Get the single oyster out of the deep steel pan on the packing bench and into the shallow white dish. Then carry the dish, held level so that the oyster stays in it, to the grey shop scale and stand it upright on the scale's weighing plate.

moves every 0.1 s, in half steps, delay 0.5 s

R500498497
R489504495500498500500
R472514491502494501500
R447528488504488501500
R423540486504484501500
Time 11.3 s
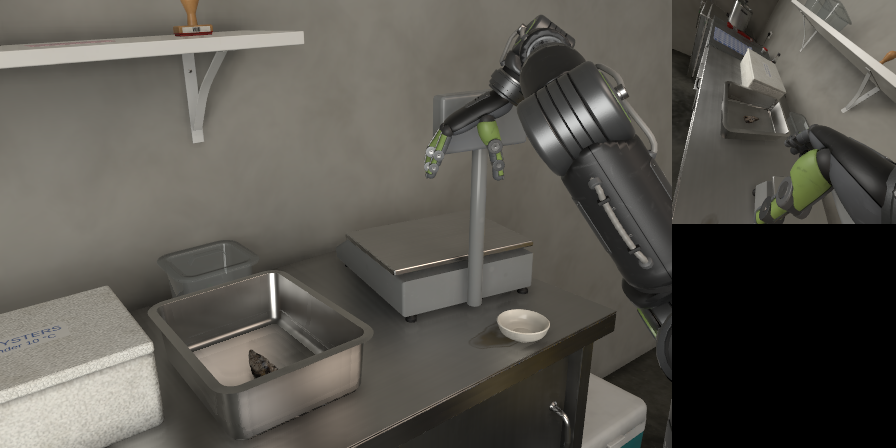C520 R546562475500600500402500519084t516498613i525600610m507602614r489602610l471598591e558529400

R407548481506480499500
R400552481506478499500
R398554480506478502500
R399552478506478502500
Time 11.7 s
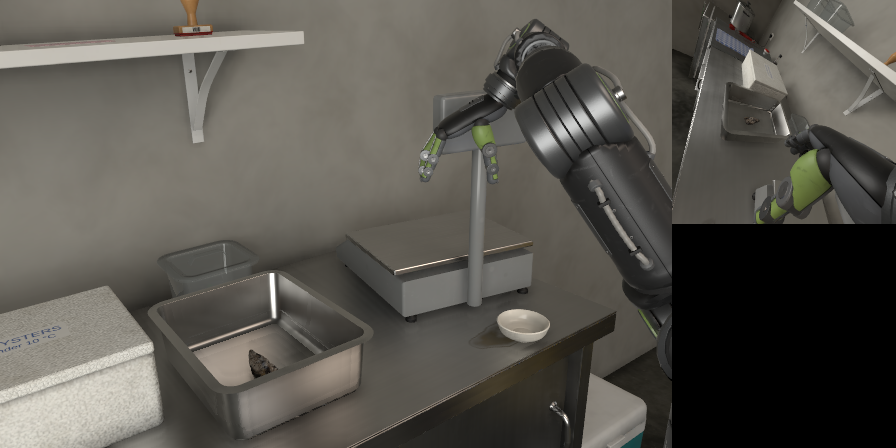C520 R541564474500600501401500515084t516498613i525600610m507602614r489602610l471598591e556530399

R401552479506478502500
R399552478506478502500
R400554481504478501500
R398552480504478501500
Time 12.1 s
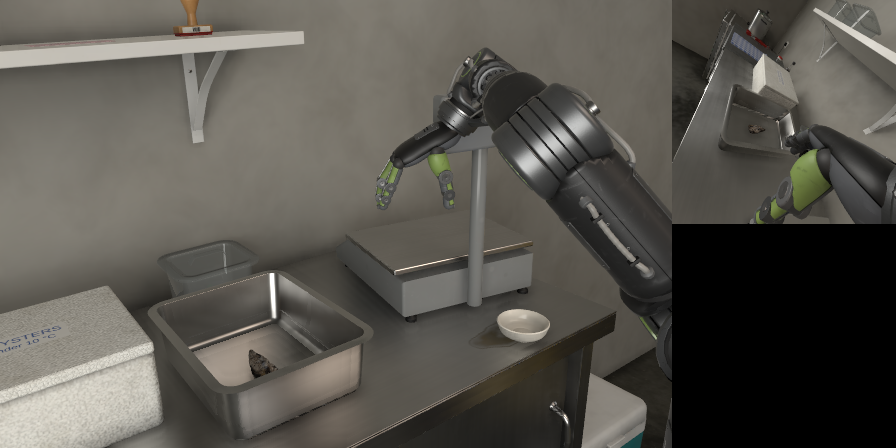C520 R524573472500600504400500502084t516498613i525600610m507602614r489602610l471598591e551534397

R400552481506478502500
R403552481505478504500
R405558480505480504500
R409564482506482502500
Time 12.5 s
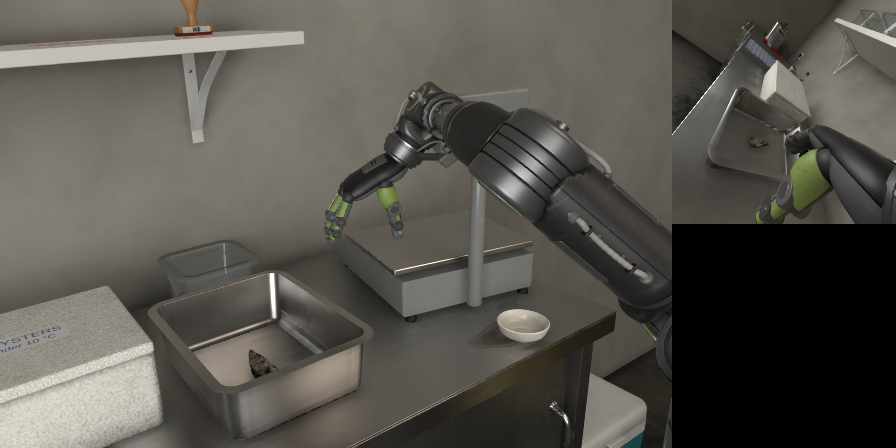C520 R504584468499600507401500487084t516498613i525600610m507602614r489602610l471598591e546539397

R416570486506484502500
R426576486503486502500
R445568490503490502500
R463554493503494502500
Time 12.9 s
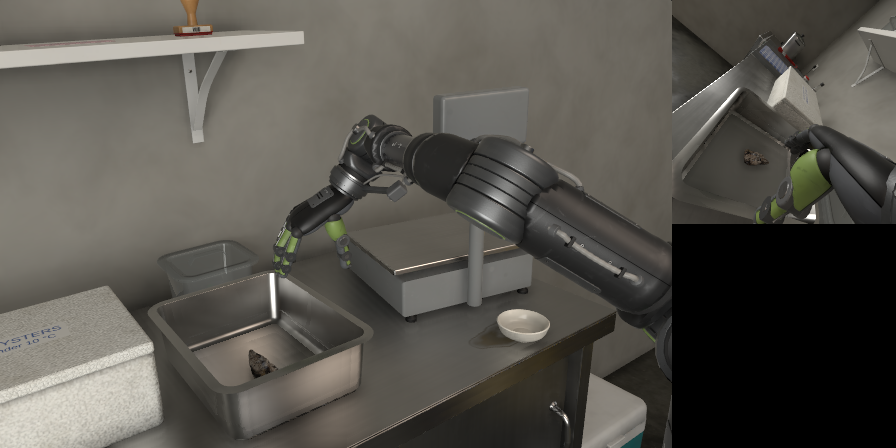C520 R483596464497599510404500472084t516498613i525600610m507602614r489602610l471598591e540547400

R481530496
R492512497
hold
hold
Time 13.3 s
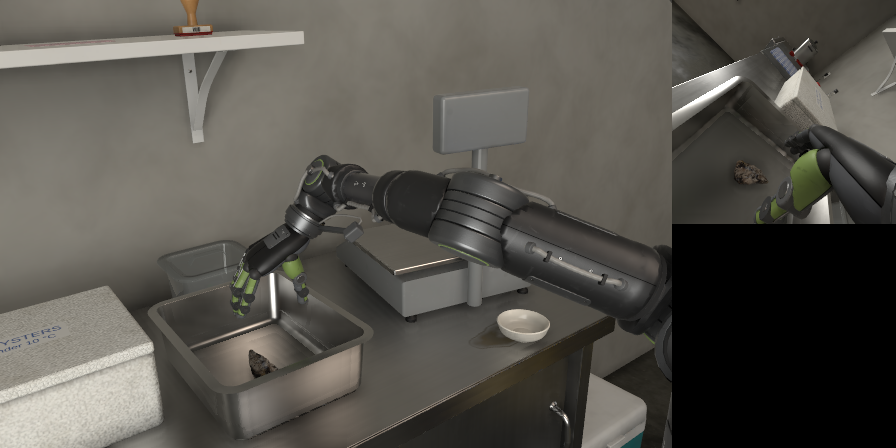C520 R467611461495599512408500462084t516498613i525600610m507602614r489602610l471598591e536557406

hold
hold
R502496497
R504494495
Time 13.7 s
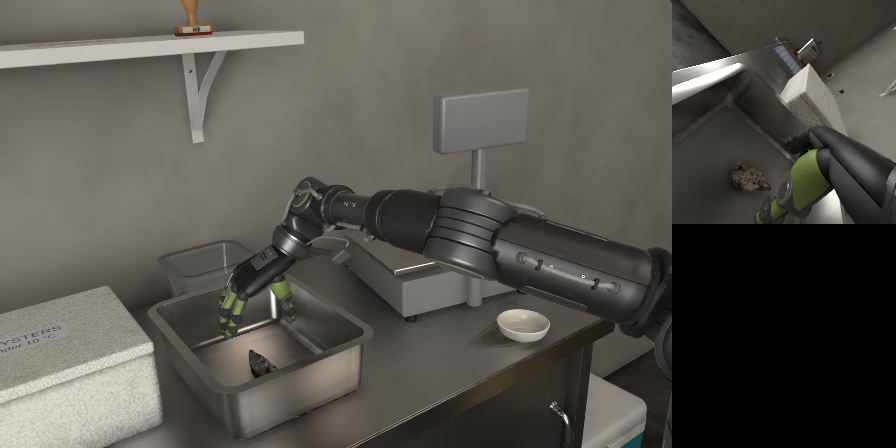C520 R463617461494599513408500460084t516498613i525600610m507602614r489602610l471598591e535562409

hold
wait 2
R501520498t500503500i500497501m500497500r500497501l500498501
R500544500t500509500i500492502m500491500r500492501l501494503
R500568500t500512500i500490503m500488500r500489501l501493504
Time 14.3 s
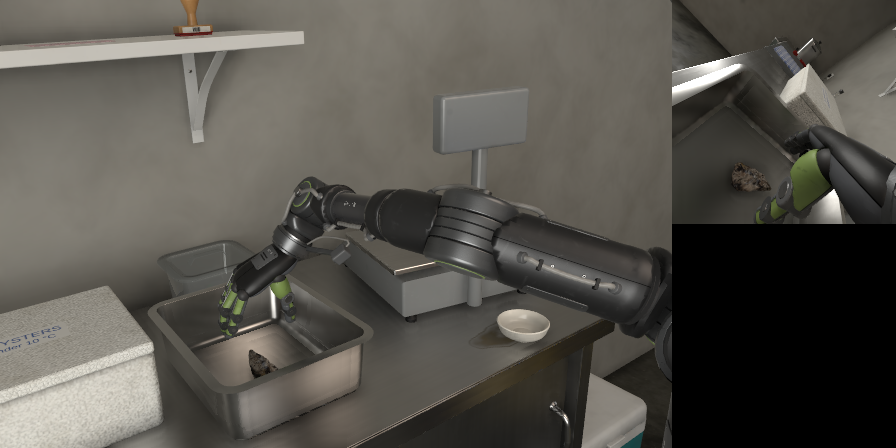C520 R463616461494599513408500460084t516498613i525600610m507602614r489602610l471598591e535562409

R498576499t500511500i500491502m500488500r500488500
R500570497t500511500i500492502m500488500r500488500l500493503
R501552498t500510500i500491501m500488500r500488500l500490503
R501526498t500510500i500491501m500488500r500488500l500489503
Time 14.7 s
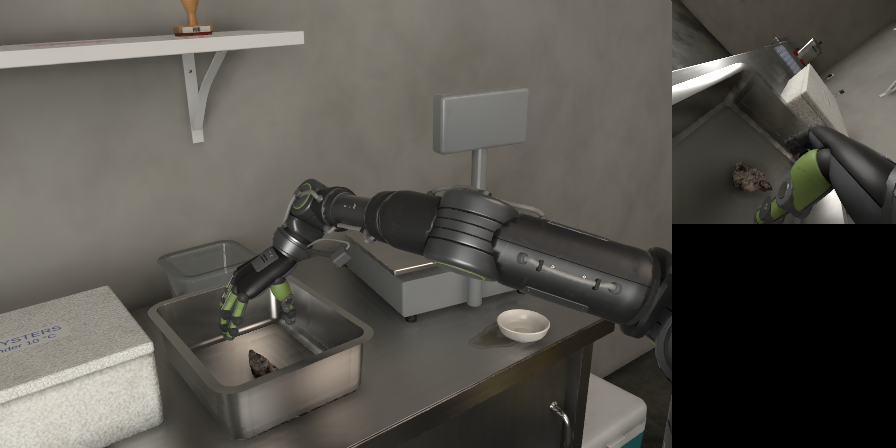C520 R463619461494599513408500460084t516500613i525599610m507600614r489600611l471596592e535562408

Rt500509500i500491501m500488500r500488500l501489503
Rt500509500i500493501m500488500r500488500l500488502
Rt500510500i500491500m500489500r500492500l500495501
Rt500511500i500490500m500494500r500494500l500496500
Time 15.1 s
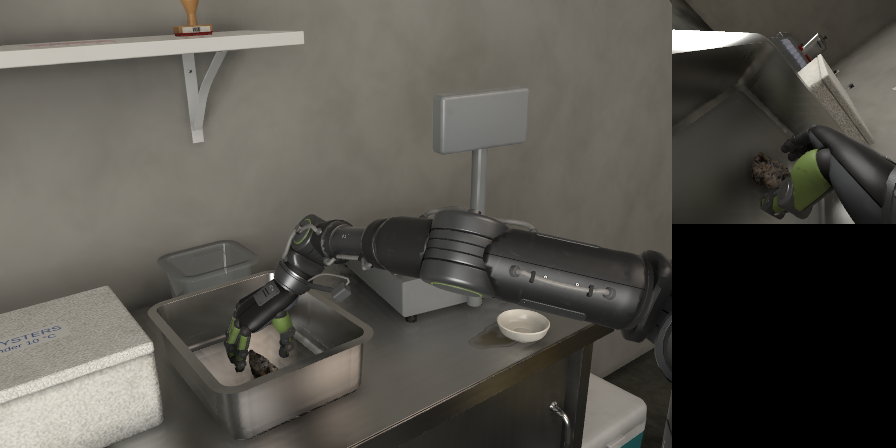C520 R463633461494599513408500460057t516513614i525587613m506585614r489584611l472587596e533569410

Rt500498499i500490499m500501499l500496500
Rt500505498i500502500m500497499l500497500
Rt502513496i499502500m500495498
Rt502519495i499502500m500494499
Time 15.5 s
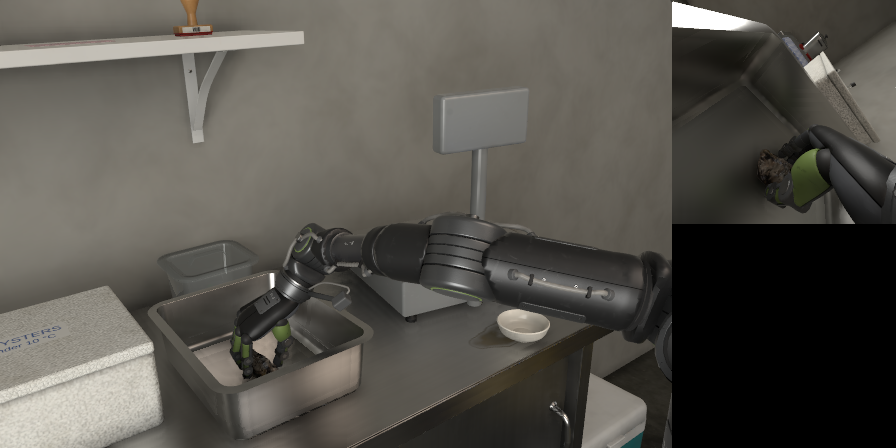C520 R463635461494599513408500460034t516524614i525577614m506571615r489570611l472572599e533570410

Rt502513497m500496499
Rt501513497i500497500m500495499
Rt501512497m500494498
hold
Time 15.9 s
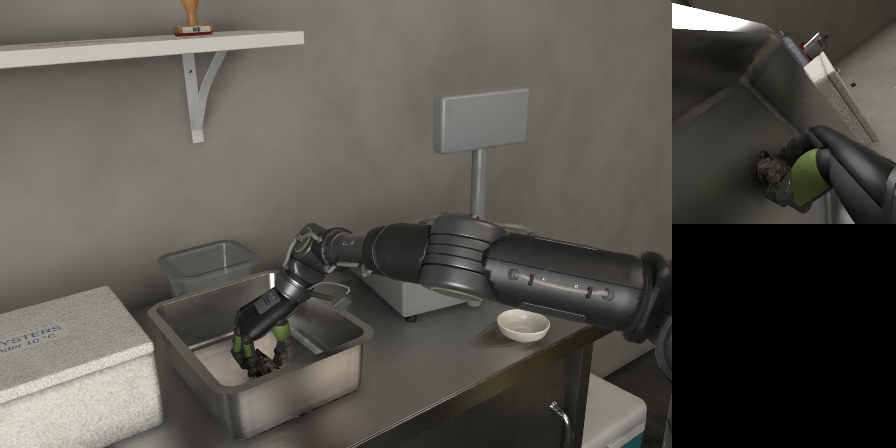C520 R463635461494599513408500460029t516524613i525571614m506568614r489566611l473565599e533570410

R504488498500502500500
R508470499500504500500
R513440499500508500500
R520414500500512500500
R528398503500516500500
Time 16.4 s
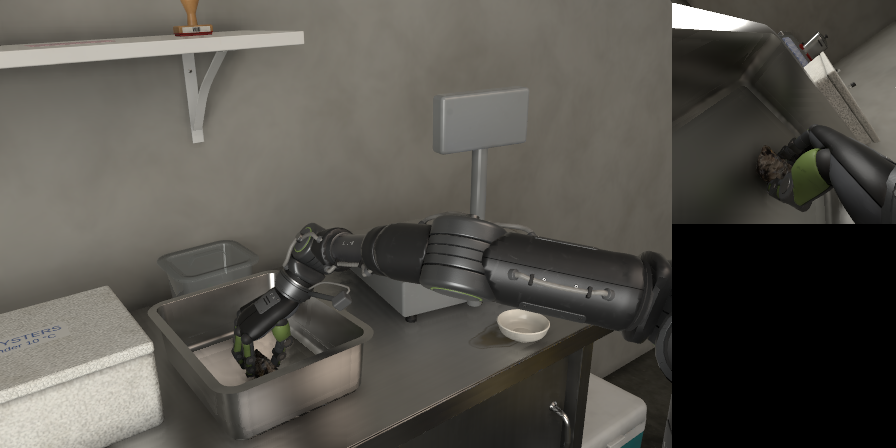C520 R463635461494599513408500460027t516528613i525573614m507569615r489566611l473565599e533570410

R535392506500518500500t501514496i500496499m500493498
R551402512500522500500t501515496i500495500
R569416521500526500500t502517495i499494499m499492498
R586440528500530500500
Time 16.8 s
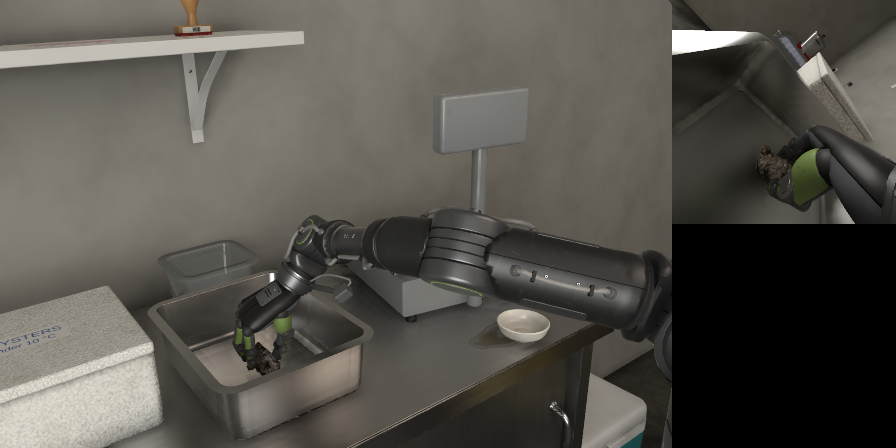C520 R464628461495599513407500464027t516528613i525573614m507569615r489565611l472566599e534564407

R598464535501534498500
R606484538500536497500
R609496538498536499500
R610498536500534500500
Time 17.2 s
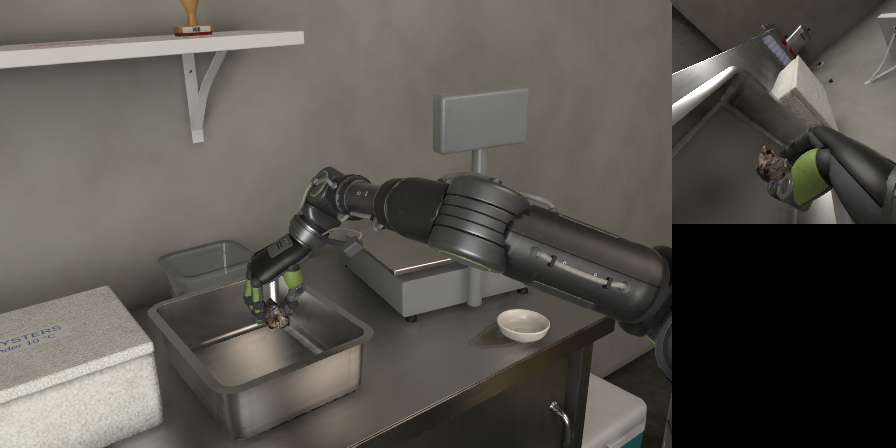C520 R471610463496599514403499475027t516528613i525573614m507569615r489565611l472566600e536556402

R611500532501534498500
R611498527501536498500
R612498523500536497500t501515495
R612498520498536499500
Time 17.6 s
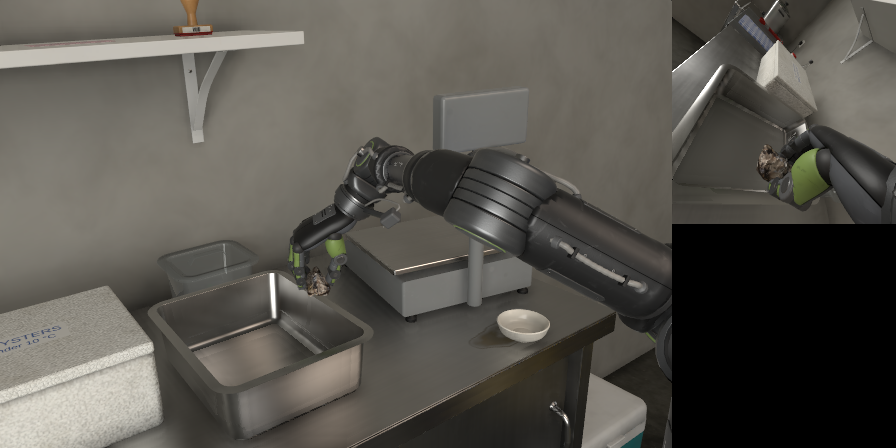C520 R489602470499599514400500497026t516529613i524573614m506569615r489565611l472566600e539548396

R614500517498536499500
R613500511501534498500
R615500505501534498500
R613500501501534498500
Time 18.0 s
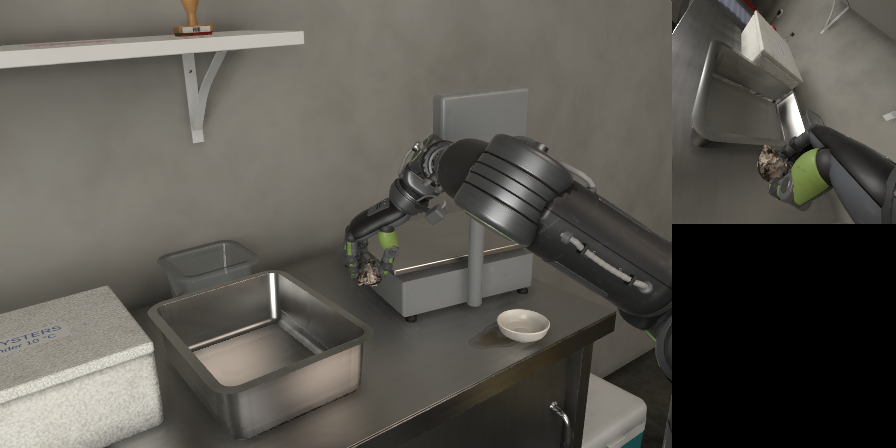C520 R511602477502599514402499521026t516529613i524573614m506569615r489565611l472566600e541544393

R613500498500534500500e504494508
R613510498498534499500
R609526501498532499500t500515496i500493500m500491497
R598544502500528497500
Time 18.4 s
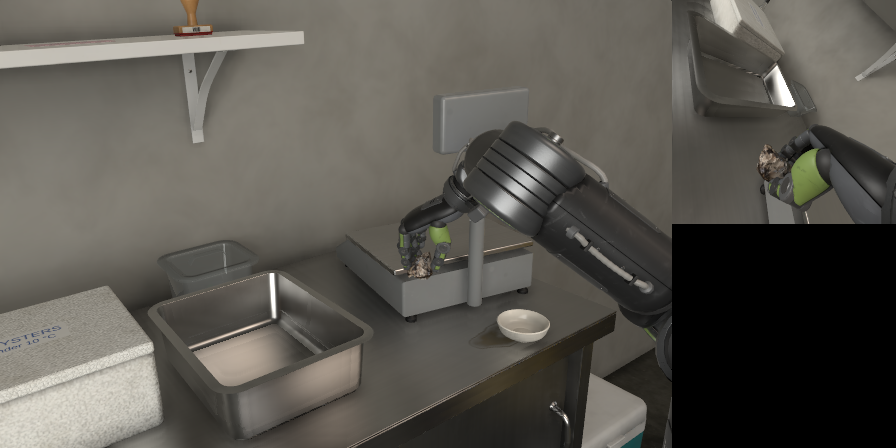C520 R537602481506599512412500547026t516529613i524573614m506569615r489565611l472566600e544541393

R584560504501524498500
R562564503501516498500
R539554501501510498500
R520536500
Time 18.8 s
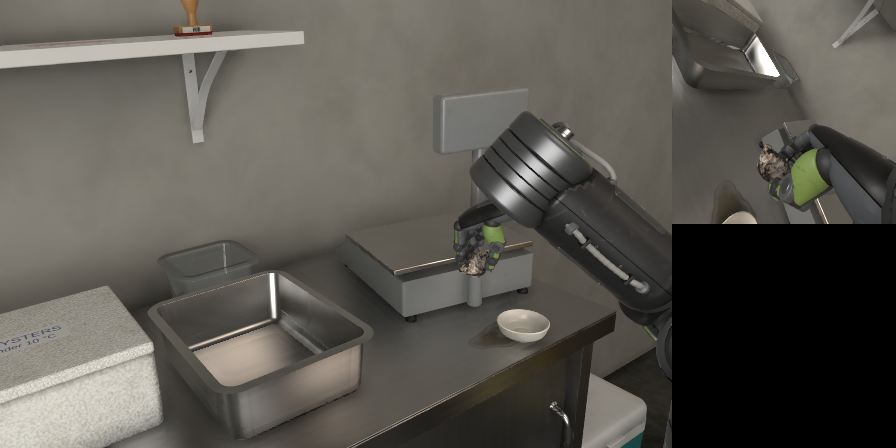C520 R557603481508599511424499565026t516529613i524573614m506569615r489565611l472566600e545540394

R507514498500502500500
R501502498
hold
hold
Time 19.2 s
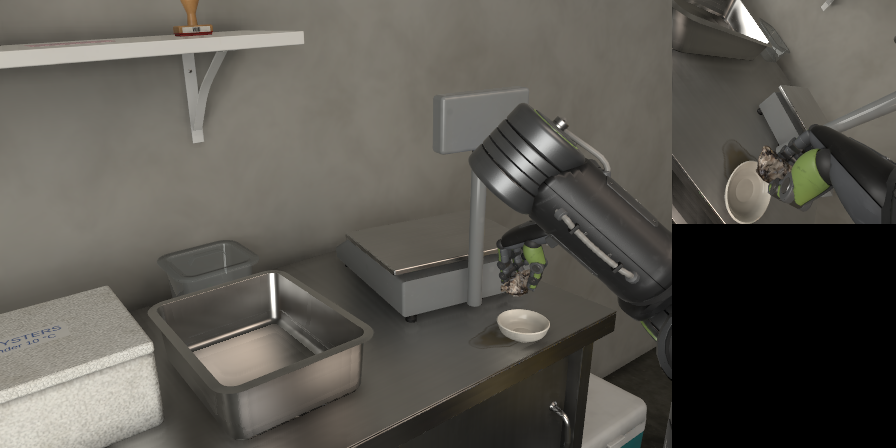C520 R574613482510599509435499576026t515528613i525573614m506569615r489565611l472566600e547539404

hold
hold
R497498498
hold
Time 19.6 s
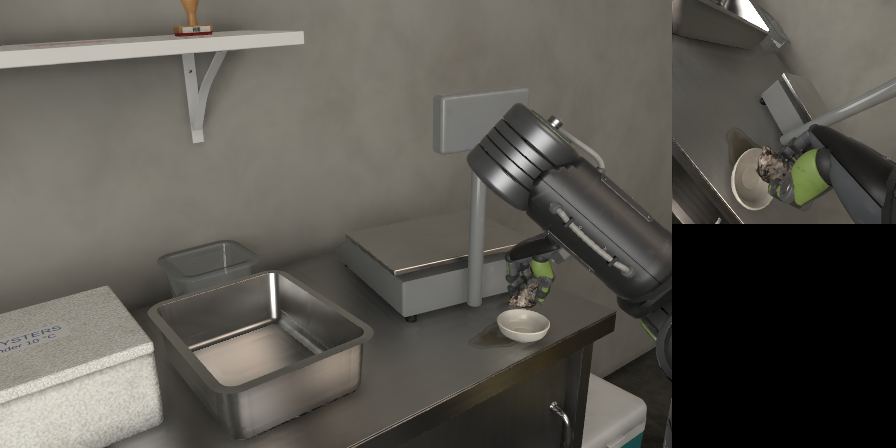C520 R577618482511599509437500578026t515528613i525573614m506569615r489565611l472566600e547540407

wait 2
R498516499
R494536501
R496548499
R496548499
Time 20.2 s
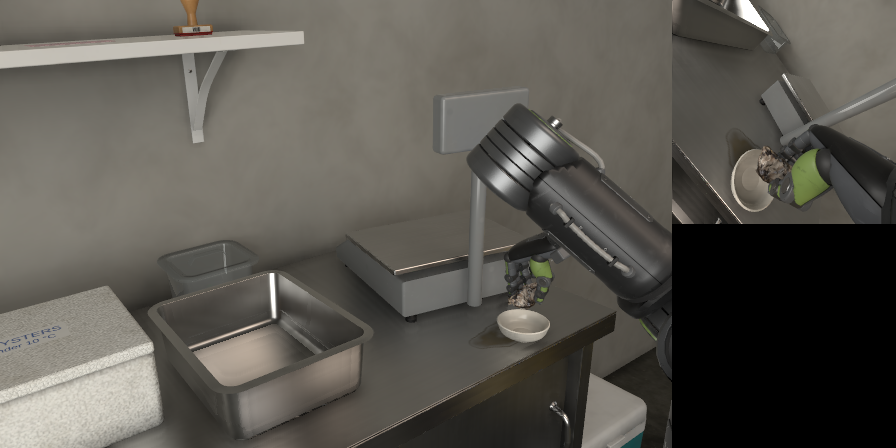C520 R576618483511599509437500578026t515528613i525573614m506569615r489565611l472566600e547540407

R500544497
R500536497
R500520497t502515496
hold
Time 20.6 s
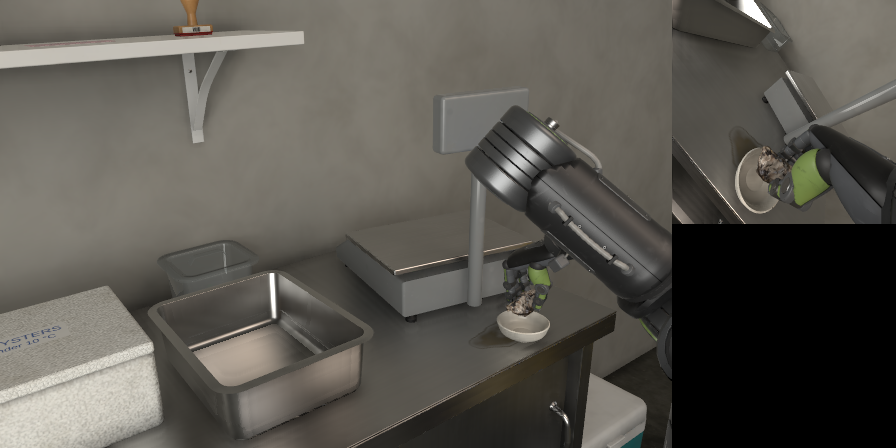C520 R576623483511599509437500578026t515528613i525573614m506569615r489565611l472566600e547541409

hold
Rt502512497i500496500m500493498
R498498499t501504499i500499500m500498499l500501500
R500496497t500499500i500501500m500501500r500501500
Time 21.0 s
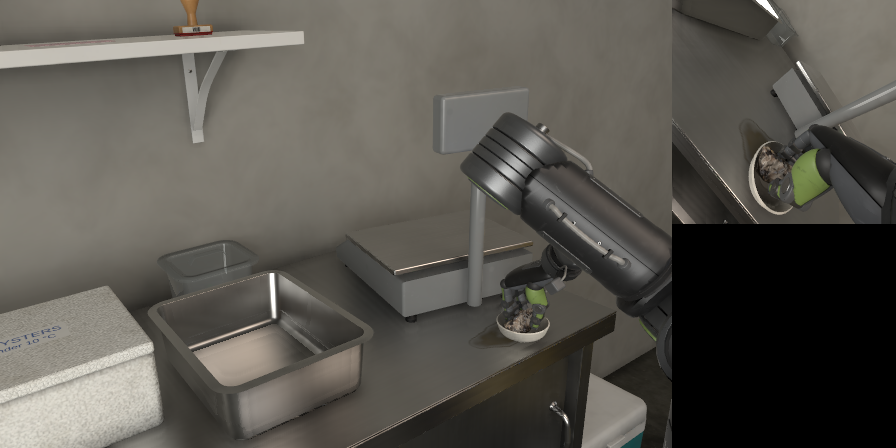C520 R575631483511599509437500578026t515528613i525572614m506569615r489565611l472566600e547543414

R500492497t500499500m500501500r500502500l500502500
R501480498t500499500i500502500m500502500r500503500l500503500
R501470498499500504500t500498500i500503500m500503500r500503500l500504500
R500470497495502514500t500495500i500507500m500507500r500507500l500507499
R500478497493502522500t501494500i500509500m500510500r500510500l500512498
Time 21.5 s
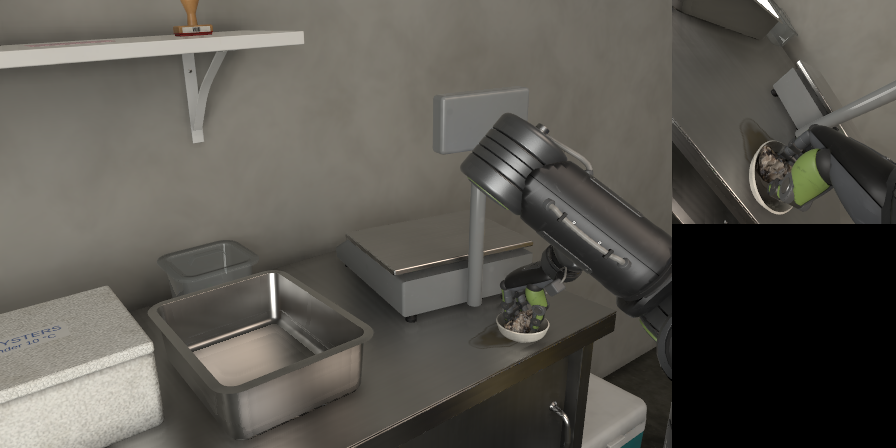C520 R575631483511599509437500578028t515527613i525573614m506569615r489565611l472566600e547543414

R501486498492502531500i500506500r500511500l500509499
R501488498491500536500i500502500
R500490497490500535500l499506499
R500488497491502533500
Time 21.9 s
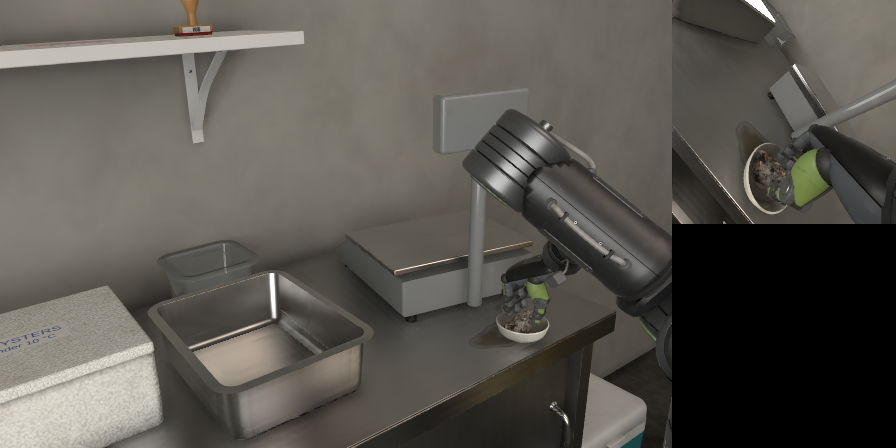C520 R575628483509599508437499578032t515525613i525574614m506572615r489569611l472569599e547542413

R501490496491502533500m501500499
R500490497492502531500
R500492497494502525500
R500494497495500516500
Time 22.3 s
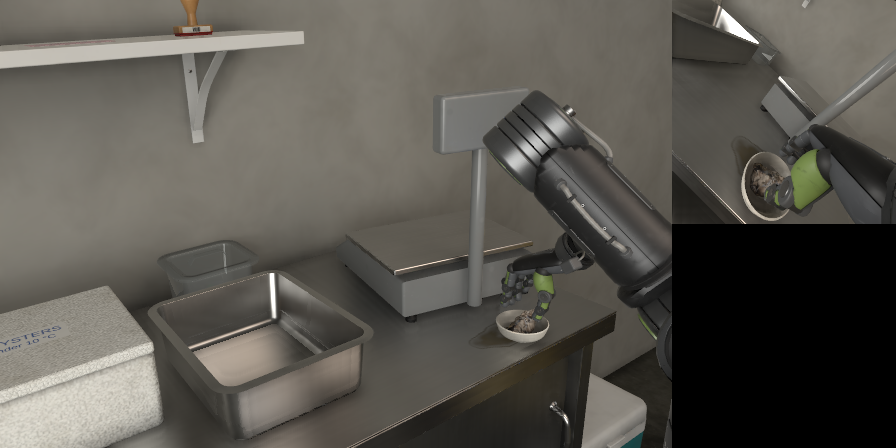C520 R575625483487599502439490579045t516520613i525581614m506581615r489580611l472578598e554538419

R500496497498500509500
hold
hold
hold
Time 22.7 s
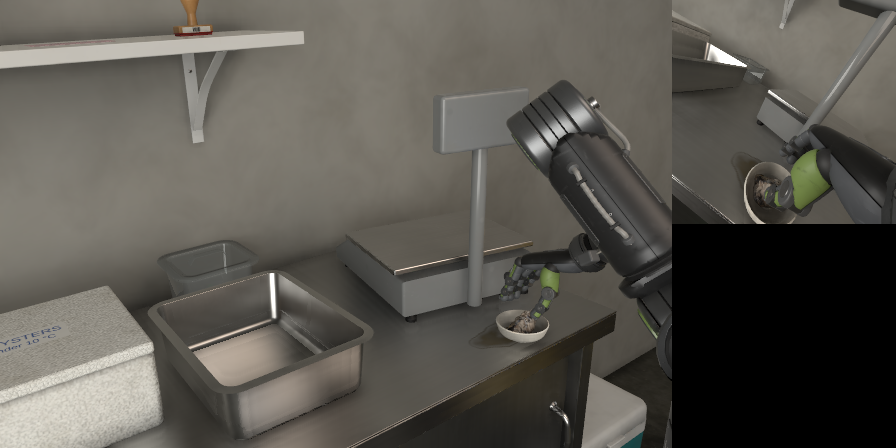C520 R574623482466594496443482580045t516519613i525581614m507581614r489581611l472581598e563537426

Rt500499500i500502500
Rt500491500i500511498m500506500r500503500l500501500
Rt500478499i500522494m500518498r500513498l499506498
Rt500471496i500527490m500525495r500521496l498515494
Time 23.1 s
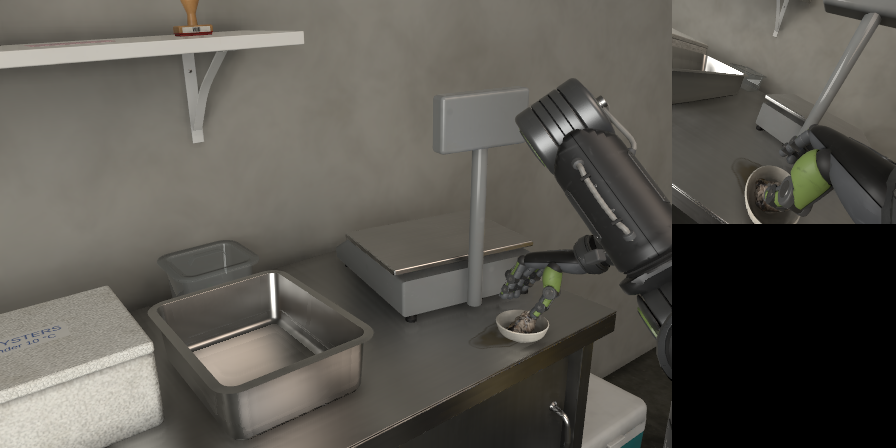C520 R574622482461592495444480581045t516519613i525581614m507581614r489581611l472581598e566536429

Rt500474494i500526488m500526493r500528491l497522489
Rt500482494i500517490l497521487
Rt500490496i501511493m500512495r500514494l497516488
Ri501507494r500508496
Ri500502497l499505495
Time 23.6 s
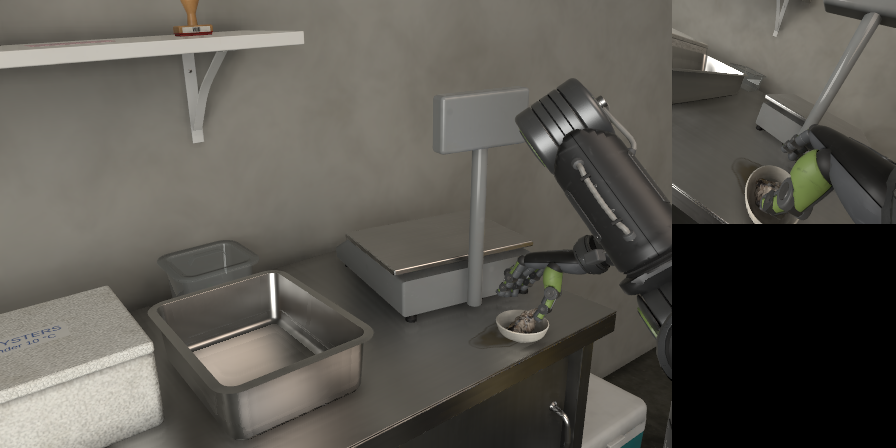C520 R574622482461592495444480581070t516506613i524593612m507592613r489588611l471584597e566536429

R500504497t500505501i500493504m499496503r500496503l502496503
R500516497i500493505r500495503l502496504
R500530497r500495504
R500540497t500504501i500497502m500497502r500497502l500498502
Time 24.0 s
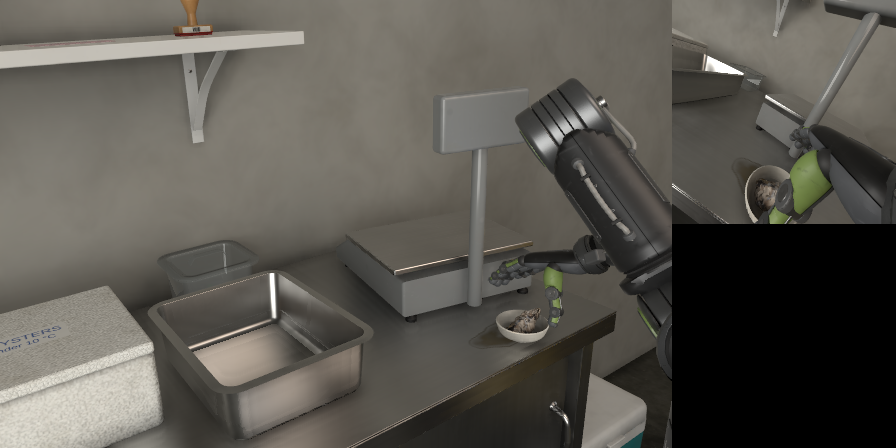C520 R574622482461592495444480581084t516484607i525614602m507615606r489614602l468607584e566536429

R498540499i500497501m500499500
R500532497t500500499i500499500m500499501
R500520497t500501500i500499500
R500510497t500507502i500497502m500498501
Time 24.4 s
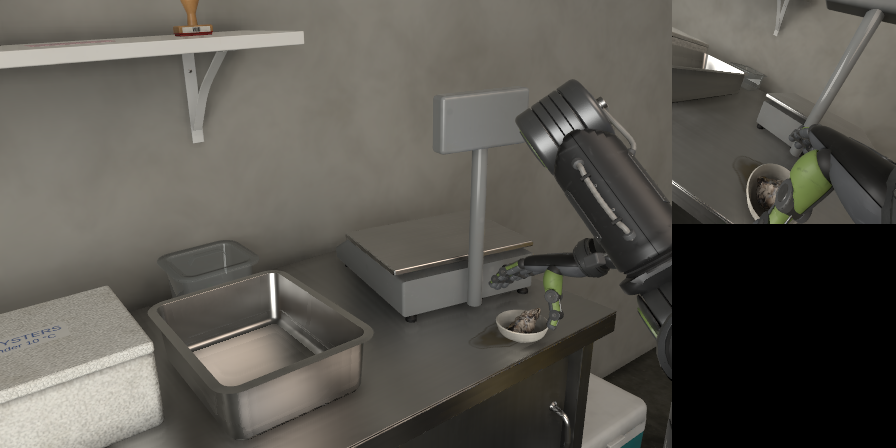C520 R574625482461592495444480581084t516488608i525610604m506612608r489612604l469606585e567538430

Rt500502501i500500501m501500500
Rt500499500i500501499
Ri500502499
Rt500500501i500495503m500498502r500497502l502493505
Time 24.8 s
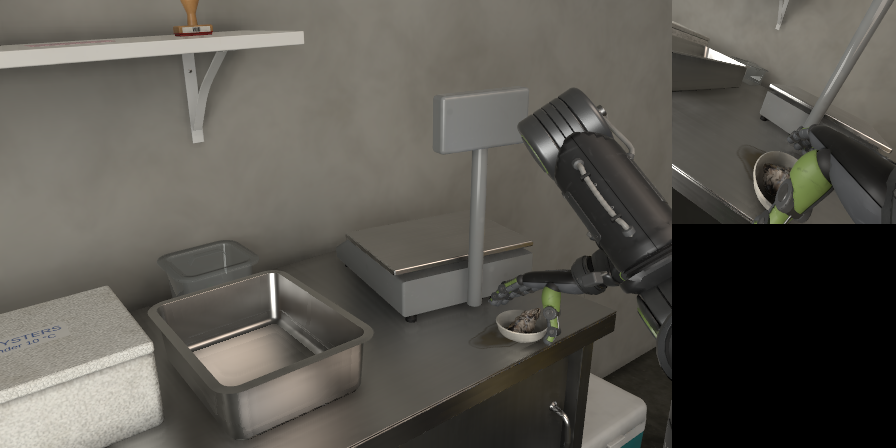C520 R574632482461592495444480581084t516490608i525608605m506611609r489610605l469605586e568540434

R501500498t500507504i500490505m499492504r500492505l503489507
R500502500t500511504i500486505m499488504r500488506l503487507
Rt500511503i500488504m500487503r500487504l501491505
Rt500508501m500490501r500488502l500493503
Rt500497499m500498501r500494500l500499500
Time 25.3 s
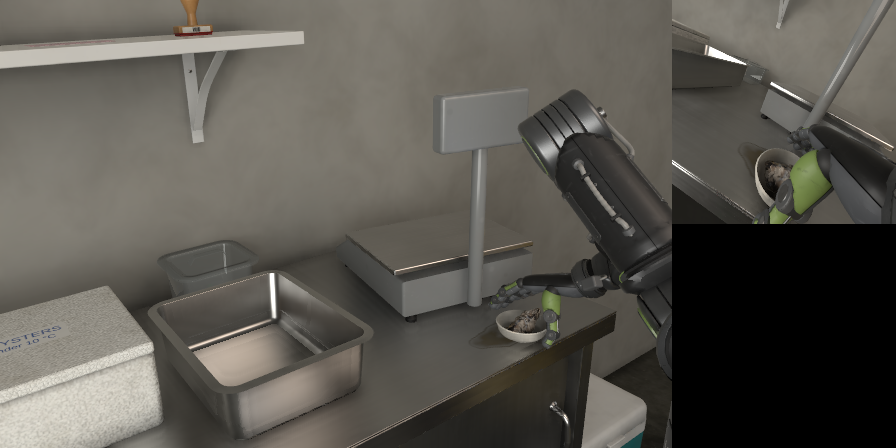C520 R574633482461592495444480581084t516491609i525608605m507610609r489610605l469605586e569541435

Rt500493498i500499500r500502500l500498501
Rt500505501i500504499m500495501r500499500l500503499
Rt500515502i499500500m500492501
R500500497t500514502i500499500r500498500
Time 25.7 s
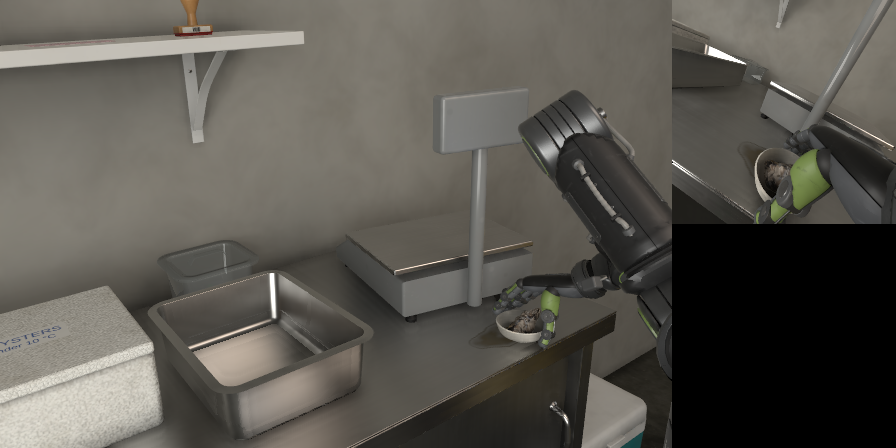C520 R574633482461592495444480581082t516499613i525595611m506600613r489598611l472591594e569541435

Rt500513502m500492501r500498500
Rt500516502i500494501m500486500r500496501l500498501
R494490498500502500500t500518502m500485500l500496501
R487476498500506500500t500519501i500494501r500495501
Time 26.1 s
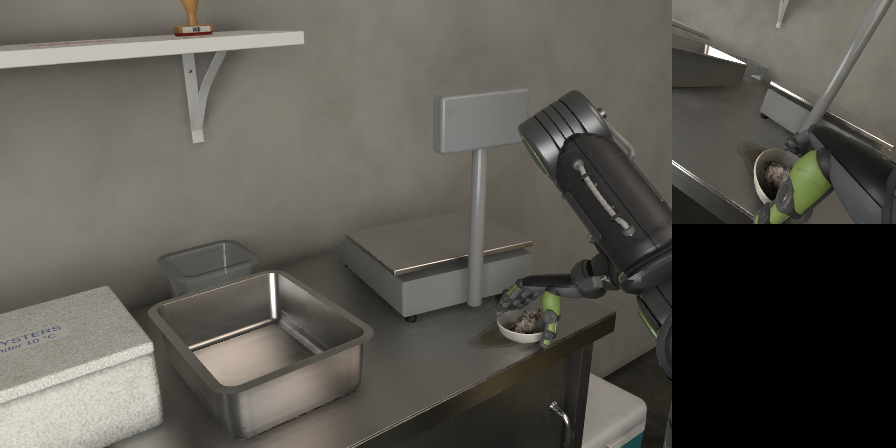C520 R574633482461592495444480581084t516496612i525593612m506598614r489595611l471590595e569541435

R476460499500516500500t500521501r501496501
R464452498500526500500
R450450498500532500500
R444452499501536498500
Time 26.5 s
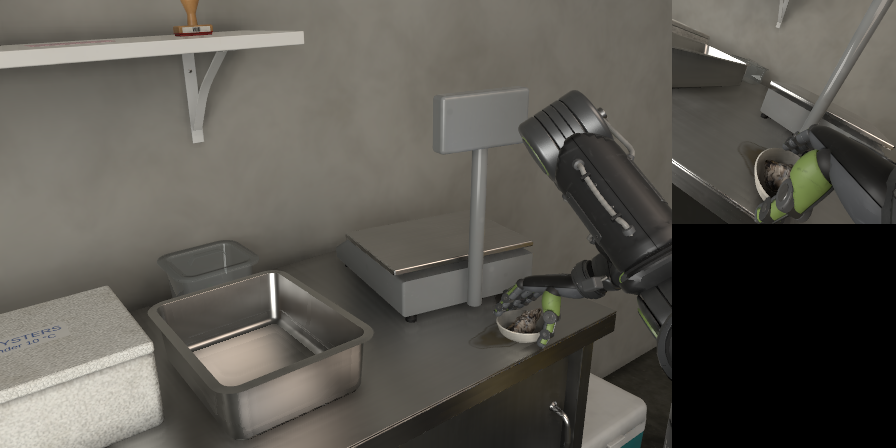C520 R574633482461592495444480581079t517501613i525593612m506599614r488594611l471591594e569541435

R438452499501540498500t499520501i499496501m501484500
R431448499500542500500
R423440500500536500500
R414432502500526500500
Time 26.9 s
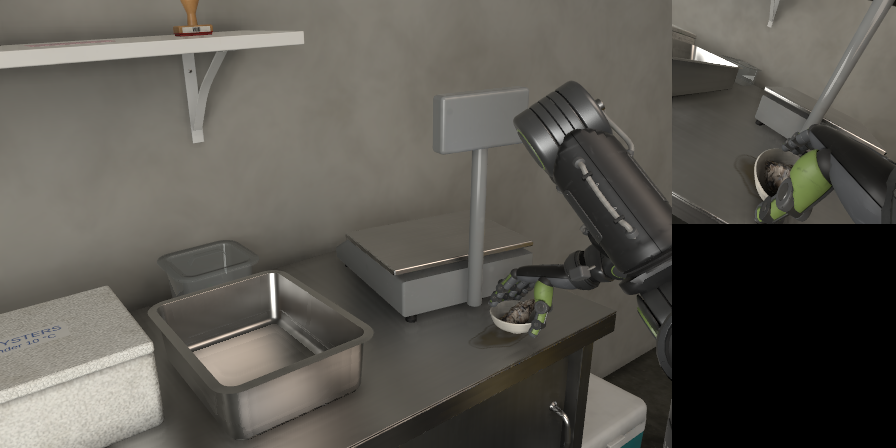C520 R570627482460592499453480586077t517501613i525591612m506598614r488594611l471587595e565536427

R416432510500524500500
R423440523500530500500
R438452537500536500500
R455464544503540500500
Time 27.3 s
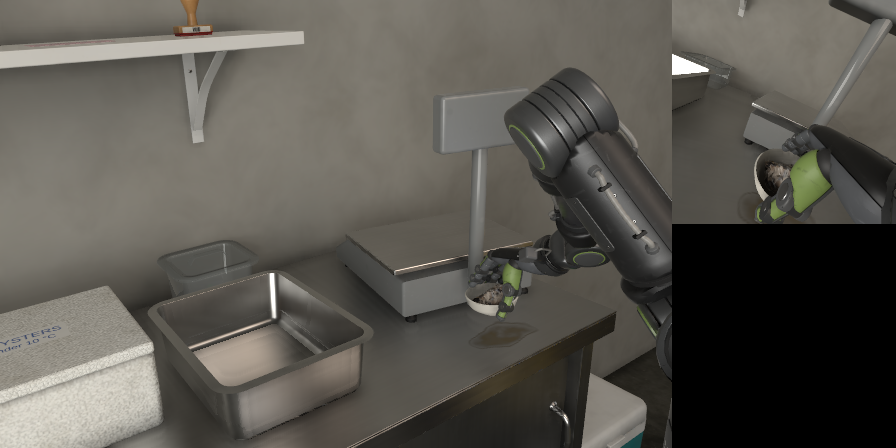C520 R558618483462592510477481595077t517501613i525591612m506598614r489594611l471587595e557531405

R467472545503540500500
R475476544502540501500
R479480542502542501500e516498559
R480486540500542500500e479516542
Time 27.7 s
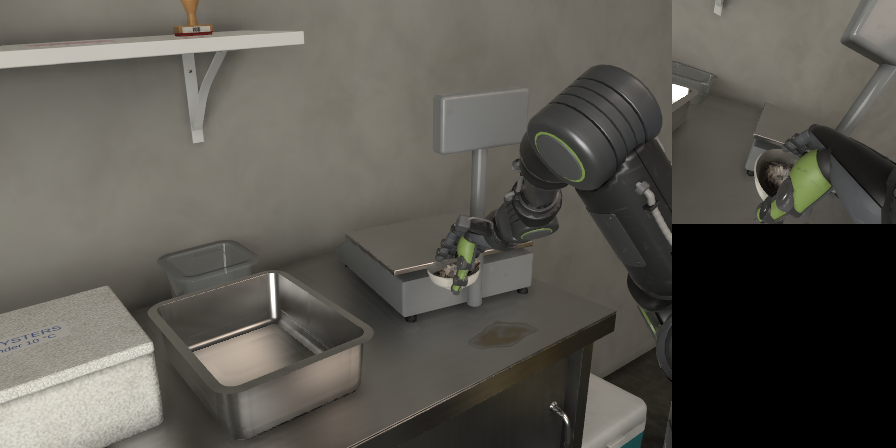C520 R542606485465592516496481598077t516501613i525591612m506598614r489594611l471587595e558528388

R477488538501542498500t498520501e466522542
R478486541500540500500e468526546
R482486544500540500500e463530547
R481486543500540500500e462538549
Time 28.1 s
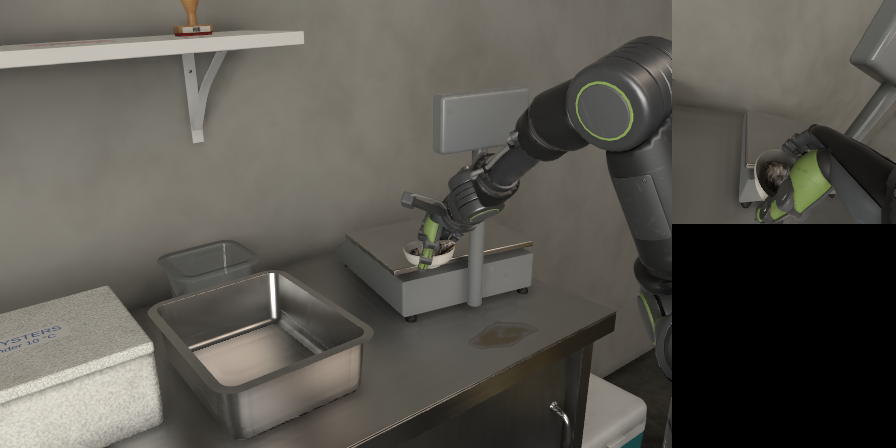C520 R534600495470592526523481595077t516501613i525590612m506598614r489594611l471587595e571522398

R482486544501540498500e459546552
R480490550503540500500e456558560
R487500565502536501500
R494518582502530501500
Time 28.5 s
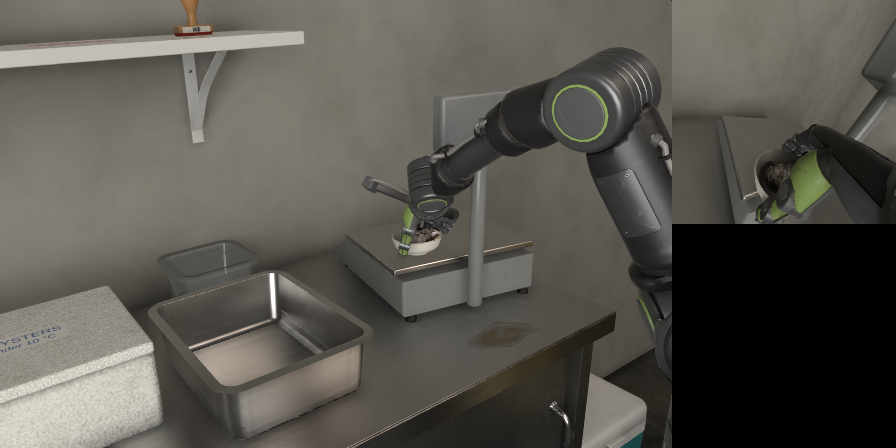C520 R529597503479592533550480585077t516501613i525590612m506599614r489594611l471587595e566526407

R506532586502520501500
R510538572
R508534543
R504526518
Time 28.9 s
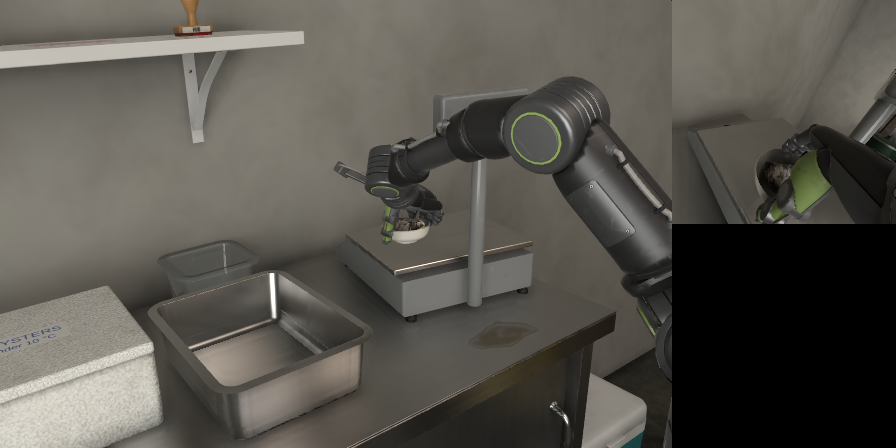C520 R526596513490592538571480567077t515501613i525590612m506599614r489594611l471587595e558535418

R502518501
hold
R500500497500500500500
Rt500519501m502483500
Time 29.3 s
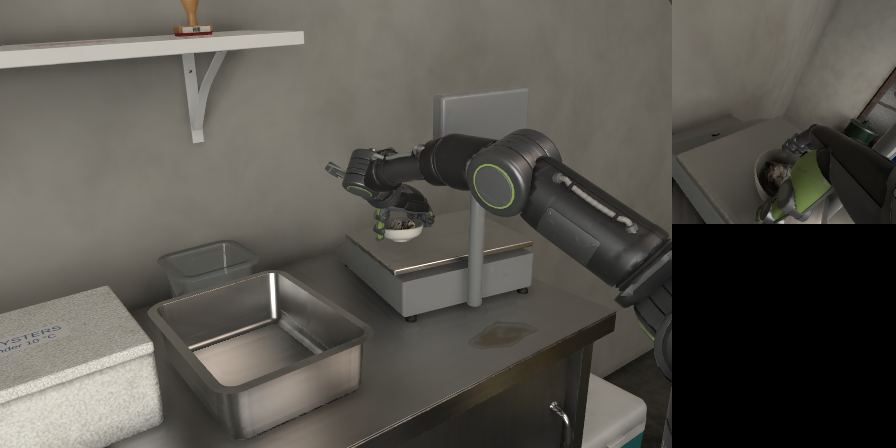C520 R526603530496592538581481555077t515501613i525590612m506599614r489594611l471587595e553554434

hold
Rt500515501i499498500m501487500r500496501l501499501
Rt500505501i500499500m500496501r500499500l500500501
R501494498t500499500i500501500m499501500r500501500l500500499
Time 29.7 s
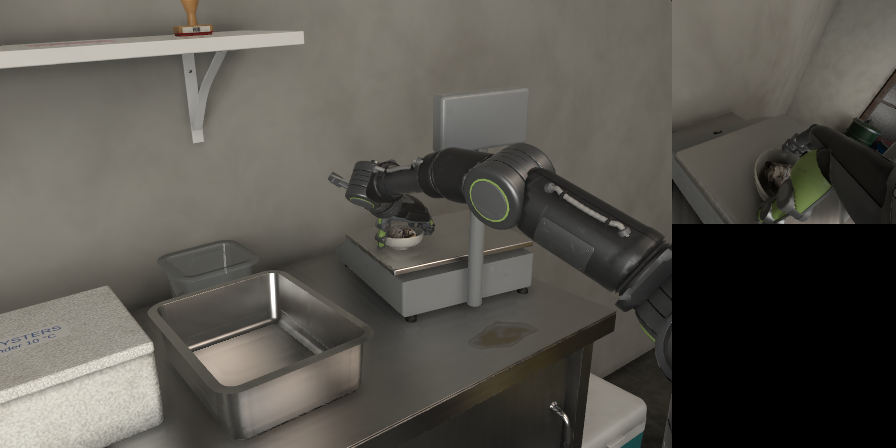C520 R527607532495592539581480556077t515501613i525591612m506599614r489594611l471587595e552556434

Rt500499500i500501500m500501500l499502499
R502490497t500499500i500502500m500502500r500502500l499503498
R501480496t500499500i500502499m500502500r500500501
R501464496t500495499i500506498m500505499r500506499l499508496
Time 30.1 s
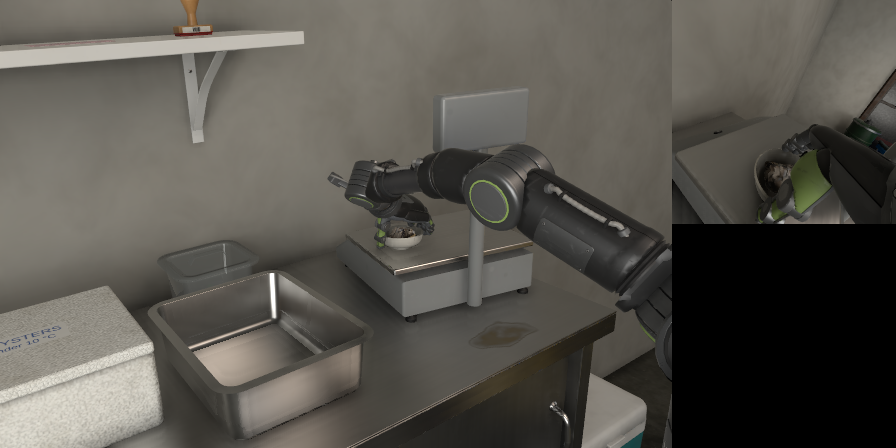C520 R526607532495592539581480556077t515501613i525591612m507598614r489594611l471588595e552556434

R501446496t500490496i500514494m500509496r500510495l497517490
R498432489t501486494i500521490m500512492r500516491l497519488
R482434467i500518490r500514492
R466446445i500513492m500508495r500511493
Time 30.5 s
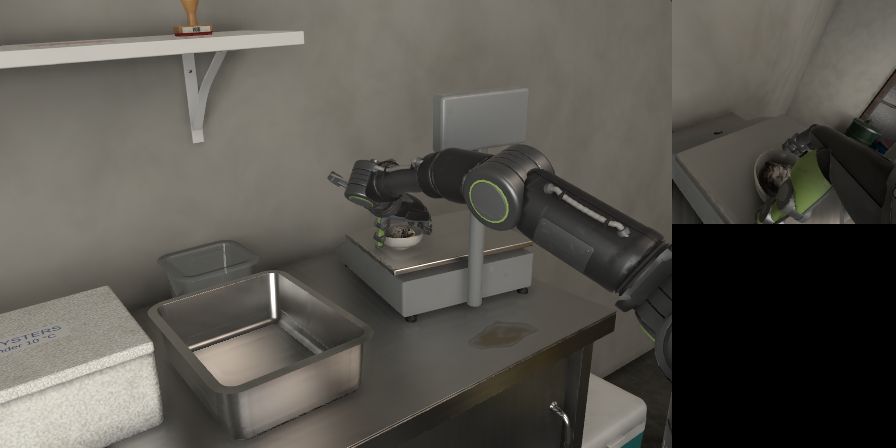C520 R526607532495592539581481556082t515498613i525592612m506601614r488596611l471587596e553556434

R455462432t500497499i501509493r500507495
R457476434i500504497r500506495l499503497
R466488448r500505496l499503497
R477492463i500499500r500505496
